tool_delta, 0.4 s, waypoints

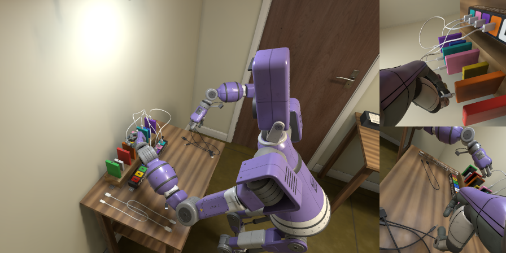R 118 929 1027, -3 100 -2, -68 -3 -74, 13, tips 17 27 106, 17 67 108, 6 44 74, -10 40 66. L -243 869 841, -86 39 33, -32 11 -94, 2, tips 15 -40 123, 24 -56 126, 6 -57 125, -10 -44 55. Base. Camera 1049, 5 66 75, 100 -8 0

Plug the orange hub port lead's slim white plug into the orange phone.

R501501499500500500501t500500500i500500500m500500499r500500500 L502500503501496499498t501486495i498510496m500508496r500500500 B500500500
